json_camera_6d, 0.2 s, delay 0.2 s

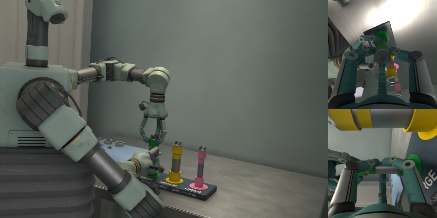R -36 188 1488, 45 -11 88, -52 78 36, 24, tips 0 -16 142, 13 1 141, -28 16 147. L -39 119 1493, -8 99 14, 31 -11 94, 36, tips 0 26 146, 23 -13 146, -22 -13 146. Base. Camera 520, 8 -98 -16
{"right": {"position": [-0.036, 0.188, 1.488], "rotation": [0.726, 0.620, -0.298, -0.517, 0.777, 0.359], "gripper": 0.024, "thumb": [0.000, -0.016, 0.142], "index": [0.013, 0.001, 0.141], "middle": [-0.028, 0.016, 0.147]}, "left": {"position": [-0.039, 0.119, 1.493], "rotation": [-0.946, -0.123, 0.301, 0.314, -0.109, 0.943], "gripper": 0.036, "thumb": [0.000, 0.026, 0.146], "index": [0.023, -0.013, 0.146], "middle": [-0.022, -0.013, 0.146]}, "base": [0.000, 0.000, 0.000]}

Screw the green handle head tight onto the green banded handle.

{"right": {"position": [-0.037, 0.188, 1.489], "rotation": [0.727, 0.618, -0.299, -0.516, 0.779, 0.356], "gripper": 0.010, "thumb": [-0.002, -0.011, 0.140], "index": [-0.005, 0.012, 0.135], "middle": [0.008, -0.005, 0.123]}, "left": {"position": [-0.039, 0.119, 1.493], "rotation": [-0.615, -0.159, 0.773, 0.785, -0.026, 0.619], "gripper": 0.021, "thumb": [0.000, 0.019, 0.144], "index": [0.014, -0.009, 0.144], "middle": [-0.014, -0.008, 0.143]}, "base": [0.000, 0.000, 0.000]}
